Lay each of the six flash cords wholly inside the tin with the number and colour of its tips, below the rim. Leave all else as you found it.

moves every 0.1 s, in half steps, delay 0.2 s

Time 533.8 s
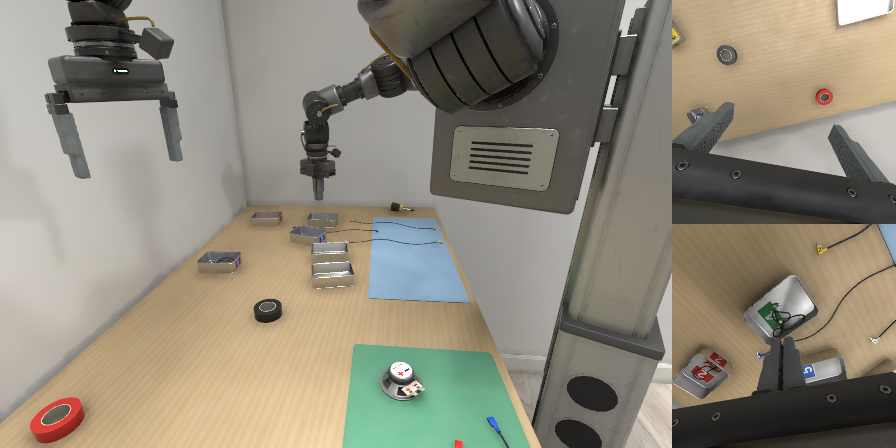C522 R483584525500600501583501445002e540490516 L432521364500600500442500418110e464432313

R541542449500586500500
R537550452497580499500e523544515
R528548466497556499500
R516542481500532500500
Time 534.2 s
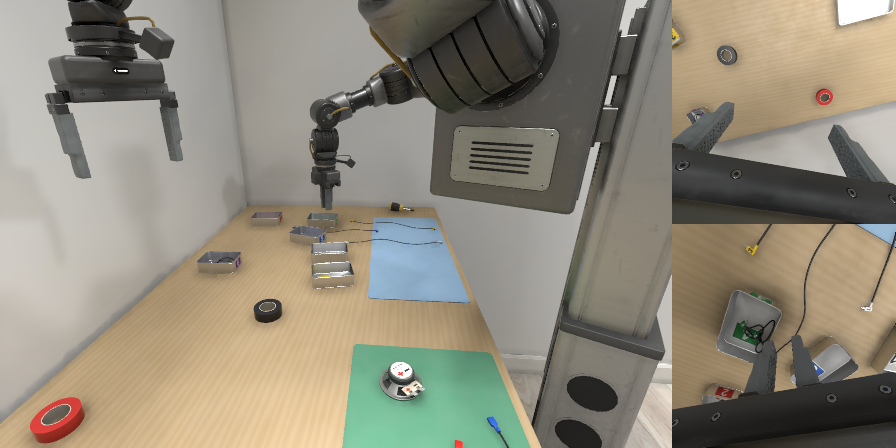C522 R491590515499600501542501409019e547497521 L432521364500600500442500418110e464432313

R507528491500514500500
R501512497
hold
R500500500500500500500
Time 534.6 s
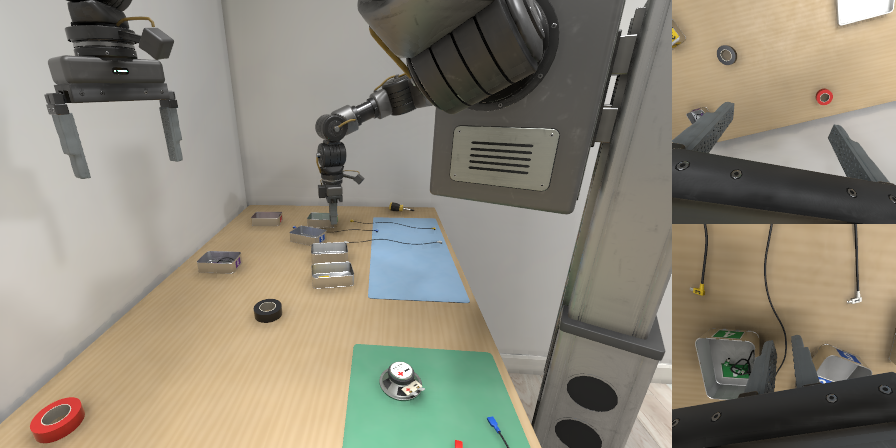C522 R495599510500600500514500401019e549503522 L432521364500600500442500418110e464432313

hold
hold
R500514500
R500530500
R502534499499502498500
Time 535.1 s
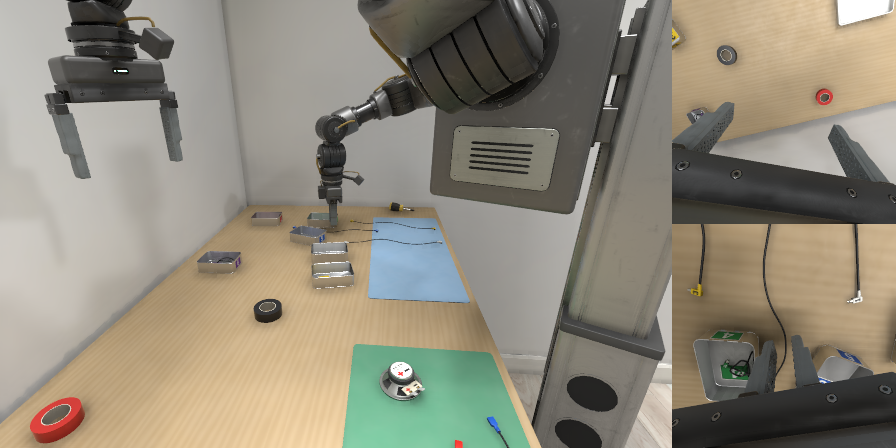C522 R495600510500600500514500401019e549504522 L432521364500600500442500418110e464432313

R500526500
R500516500
R500510500
hold
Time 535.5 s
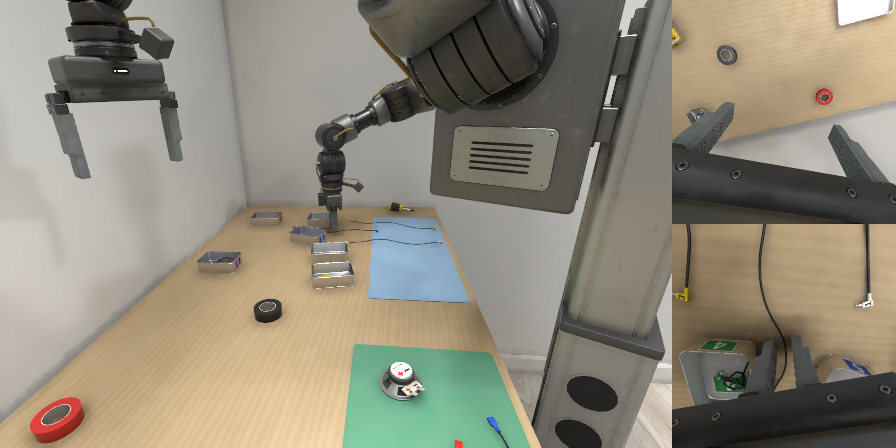C522 R495606510500600500513500401019e548508520 L432521364500600500442500418110e464432313

hold
R500500500500500500497
hold
hold
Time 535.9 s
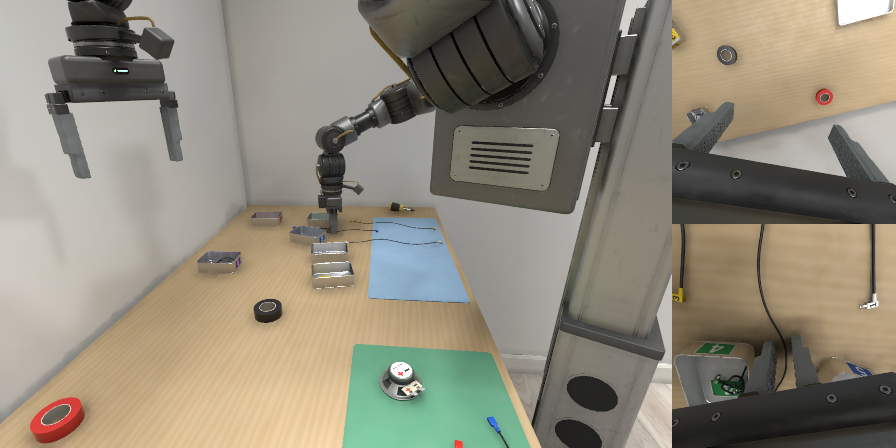C522 R495607510500600500513500401019e547509519 L432521364500600500442500418110e464432313

R502500499500500500497
hold
R500500500500500500497
hold
